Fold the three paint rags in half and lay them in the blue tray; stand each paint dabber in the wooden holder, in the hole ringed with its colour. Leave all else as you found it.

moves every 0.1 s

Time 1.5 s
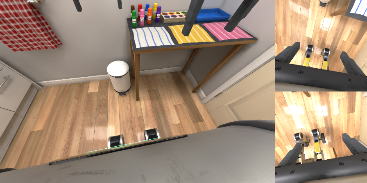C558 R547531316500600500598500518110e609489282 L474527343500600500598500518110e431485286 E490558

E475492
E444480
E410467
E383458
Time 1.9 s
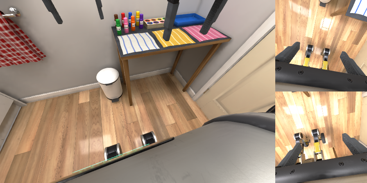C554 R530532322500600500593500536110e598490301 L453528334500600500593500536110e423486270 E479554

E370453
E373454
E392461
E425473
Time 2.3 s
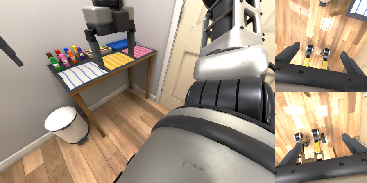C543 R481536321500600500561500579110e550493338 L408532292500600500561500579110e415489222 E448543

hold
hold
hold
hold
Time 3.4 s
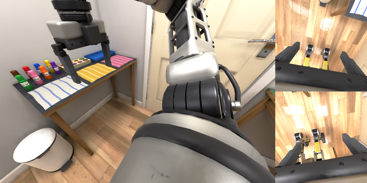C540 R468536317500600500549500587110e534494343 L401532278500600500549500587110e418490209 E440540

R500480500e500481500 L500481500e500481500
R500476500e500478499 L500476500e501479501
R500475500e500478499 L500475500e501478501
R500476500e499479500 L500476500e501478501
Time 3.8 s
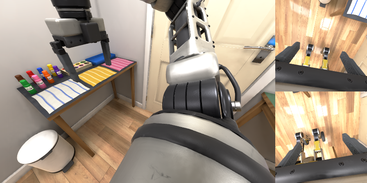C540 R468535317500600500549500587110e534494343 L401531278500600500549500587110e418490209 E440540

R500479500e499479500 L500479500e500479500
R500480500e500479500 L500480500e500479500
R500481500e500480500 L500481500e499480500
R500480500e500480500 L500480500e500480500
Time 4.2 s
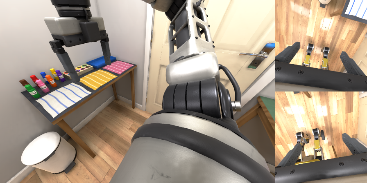C540 R468535317500600500549500587110e534494343 L401531278500600500549500587110e418490209 E440540

R500481500e500480500 L500481500e500480500
R500480500e500480500 L500480500e500480500
R500480500e500480500 L500480500e500480500
R500480500e500480500 L500480500e500480500
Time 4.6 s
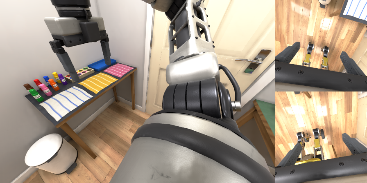C540 R468535317500600500549500587110e534494343 L401531278500600500549500587110e418490209 E440540

R500481500e500480500 L500481500e500480500
R500481500e500480500 L500481500e500480500
R500481500e500480500 L500480500e500480500
R500480500e500480500 L500479500e500480500
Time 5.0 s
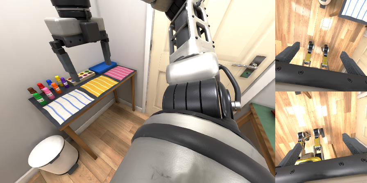C540 R468535317500600500549500587110e534494343 L401531278500600500549500587110e418490209 E440540

R500479500e500480500 L500480500e500480500
R500479500e500480500 L500480500e500480500
R500480500e500480500 L500480500e500480500
R500482500e500481501 L500481500e499480500
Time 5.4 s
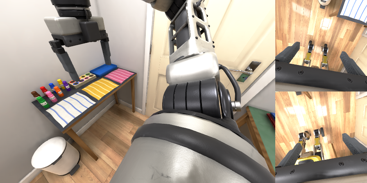C540 R468535317500600500549500587110e534494343 L401531278500600500549500587110e418490209 E440540

R500485500e500481501 L500485500e498481499
R500490500e501485501 L500490500e498485499
R500495500
R500499500
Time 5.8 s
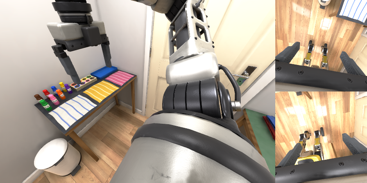C540 R468537317500600500549500587110e534494344 L401533278500600500549500587110e417490209 E440540

hold
hold
R500499500
hold
L501500501
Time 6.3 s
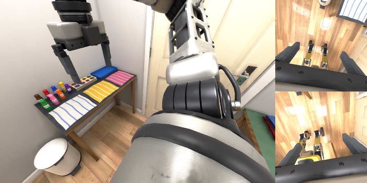C540 R468537317500600500549500587110e534494343 L401533278500600500549500587110e418490209 E440540

L502501503502500499500
L504503506504499497500
L506505508505499495500
L509506512507499494500e496503497
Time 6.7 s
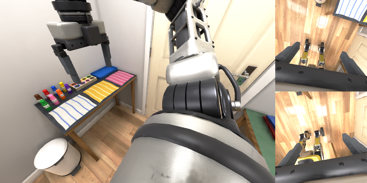C540 R468537317500600500549500587110e534494343 L403535281505600506548492587110e416491208 E440540

L511506515510498492500e495503495
L514507517512496490500e493505493
L517506520513495488500e492508493
L519504522514494486500e491509492
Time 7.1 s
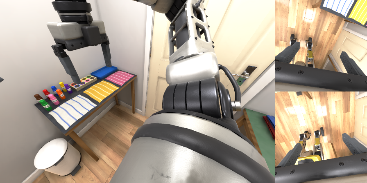C540 R468537317500600500549500587110e534494344 L409537289520595525540469586110e414494206 E440540

L521501524516493483500e490510491
L521497524517491481500e490510489
L521492524517488479500e489512488
L519488524517486476500e489513488
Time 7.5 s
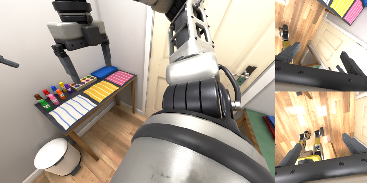C540 R468537317500600500549500587110e534494343 L418535300539576551513440579110e409498201 E440540

L516484524516485474500e489515487
L511480522516483472500e489517486
L505476519515480470500e489517484
L497475515513478468500e490517483
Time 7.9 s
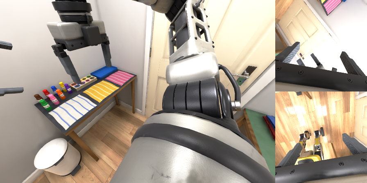C540 R468537317500600500549500587110e534494343 L422526309547542578464429560110e405505195 E440540

L488475512512477466500e491518482
L480479508510476464500e491520482
L472484503508474463500e492519481
L465490498506473463500
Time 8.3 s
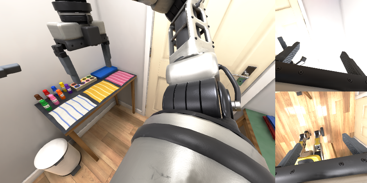C540 R468537317500600500549500587110e534494343 L412518311527509596414457528110e401513187 E440540

L459500492503473462500
L456510487501472462500
L456520481499471463500
L458530475497472464500e498520479
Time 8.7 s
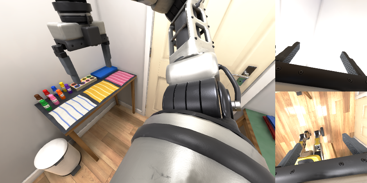C540 R468537317500600500549500587110e534494344 L394524304488504599401511487110e400520179 E440540

L462540469495472464500e499520479
L467548463492472465500e501516481
L472553458491472466500e502515481
L475560453490471465500e502521480
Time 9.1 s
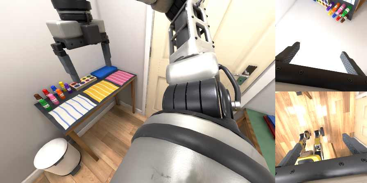C540 R468536317500600500549500587110e534494343 L380545287457530585434553448110e400527169 E440540

L476565448490469464500e503523482
L480569443489468463500e504524484
Re500500500 L490568441488469464500e506526483
L501563439486472466500e507523484
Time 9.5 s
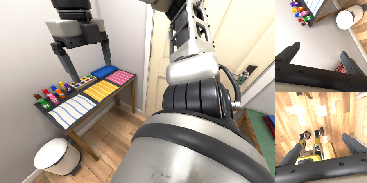C540 R468536317500600500549500587110e534495343 L375574262451568554498562421110e402539161 E440540

L510556439486474469500e508518484
L517551442485476472500e508519485
L520543446486478474500e508516488
L520535453487480477500e508516489
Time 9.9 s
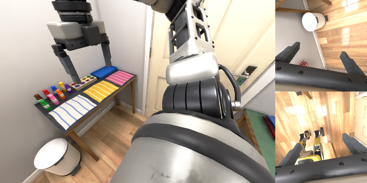C540 R468537317500600500549500587110e534494343 L381593241468591526543539419110e406547154 E440540

L518527460489483481500e507513492
L517522467490486484500e506510492
L515517472491488486500e506510492
L513513476493490488500e505507494
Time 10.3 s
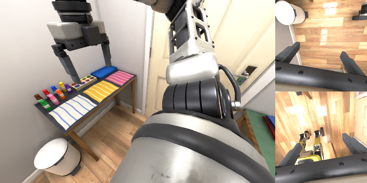C540 R468537317500600500549500587110e534494343 L390604224492599506569510429110e409552150 E440540

L511509481494492491500e504505495
L508506487496495494500e503504497
L505504492497497496500e502503498
hold
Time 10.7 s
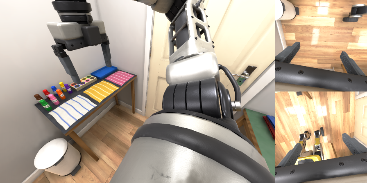C540 R468537317500600500549500587110e534494343 L393607219500600500575500433110e410554149 E440540

hold
L500500500500500500500
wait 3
R498501501501502500500
R495503501502505499500
R491506501502508498500e488500501
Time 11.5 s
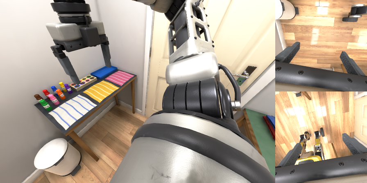C540 R468537317500600501551499586110e533494343 L393607219500600500575500434110e410554149 E440540

R488509502504510498500e483501501 L500500500
R485511502505513499500e480501501
R481514501506516499500e475500500
R478518500506518499500e470502499
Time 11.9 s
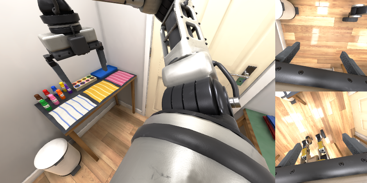C540 R461542318504600508568491573110e524494343 L393606219500600500575500434110e410554149 E440540

R475521498507520500500e466505499
R473524495507521501500e462508498
R471528491507522502500e459512497
R470533487507522503500e457517496
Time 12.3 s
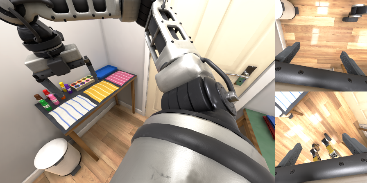C540 R449553315508598516587485548110e508497342 L393607219500600500575500434110e410554149 E440540

R469536482506523505500e457522494
R470538477505523506500e458526492
R472540472503523506500e458531490
R474541467501523507500e461535489
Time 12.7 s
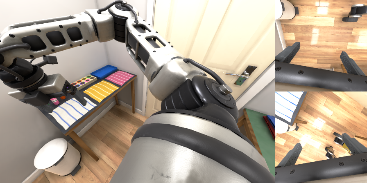C540 R437569306507597521598489514110e489508339 L393606219500600500575500433110e410553149 E440540

R477542463500523508500e465537487
R481541459498523508500e468538484
R484539456497523507500e472541483
R487537455496522506500e475541480
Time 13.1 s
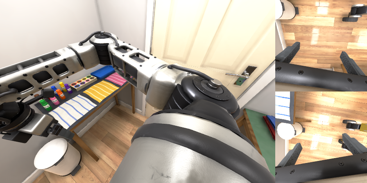C540 R428587288504598518598500480110e474525331 L393607219500600500575500434110e410554149 E440540

R491534455495521506500e481538481 Le501503500
R494529457494520505500e485536481
R496524459493519504500e489533482
R498521463494517503500e491529482
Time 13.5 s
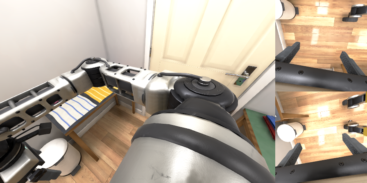C540 R425599271501600510589503455110e467541323 L393607219500600500575500434110e410554149 E440540

R499516468495515502500e494523485
R501513473495512501500e496520487
R501509479496509501500e498515491
R500506487497506501500e499509494
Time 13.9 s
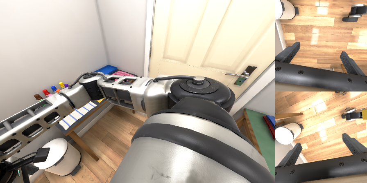C540 R425605258500600502578501437110e465550317 L393607219500600500575500434110e410554149 E440540

R500503493e500506497
Re500502499
R500500500500500500500
hold
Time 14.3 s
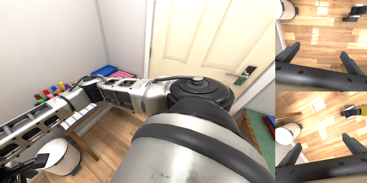C540 R425607255500600500575500434110e465551316 L393607219500600500575500434110e410554149 E440540

hold
E505502
E525508
E556518
E590528
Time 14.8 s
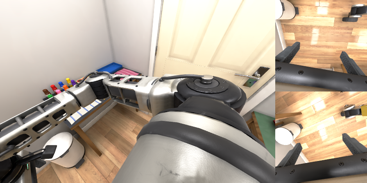C542 R428606263500600500569500427110e473550319 L392606229500600500568500427110e403554158 E445542

E616536
E628540
E623538
E602532
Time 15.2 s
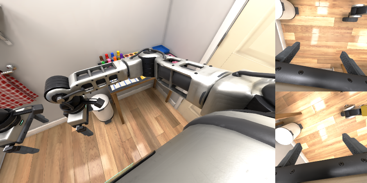C551 R453603297500600500524500403110e520548324 L406603285500600500524500403110e380551218 E474551

E568521
hold
hold
hold
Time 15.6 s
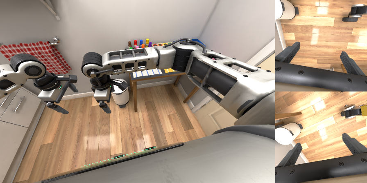C555 R469602308500600500501500400110e540546319 L420602307500600500501500400110e380550247 E488555

hold
hold
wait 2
B500500497
B501500491
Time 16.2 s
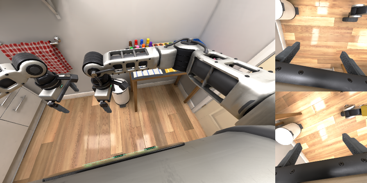C555 R470602308500600500501500400110e541546319 L421602308500600500500500400110e380550248 E488555

B502500484
R500500500 B504500476
B505500468
R501500500 L501500501 B506500460
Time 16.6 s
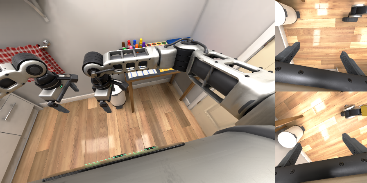C555 R470602308500600500501500400110e540546319 L421602308500600500500500400110e380550246 E488555

B506500453
B507499447
B508499441
B509499435
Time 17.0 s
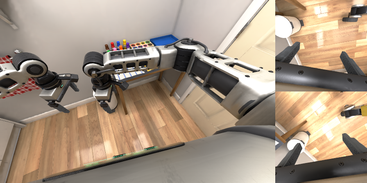C555 R470602308500600500501500400110e541546319 L421602308500600500500500400110e380550248 E488555

R500500501500501500500 B510500430
B510500427
B510499423
L501500500 B511499420
